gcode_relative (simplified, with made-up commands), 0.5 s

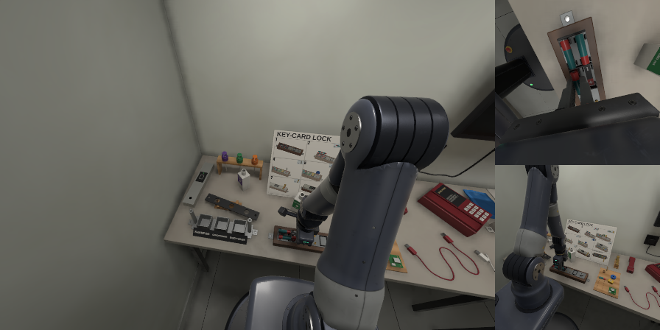R 330 24 56, 0 0 -100, 100 1 0, 12. Base. Camera 19 167 768, 67 12 -73, 17 -98 0

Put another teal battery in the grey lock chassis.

G91 G1 X-0.8 Y-0.3 Z-16.7 A0.0 B0.0 C0.0 S0.0
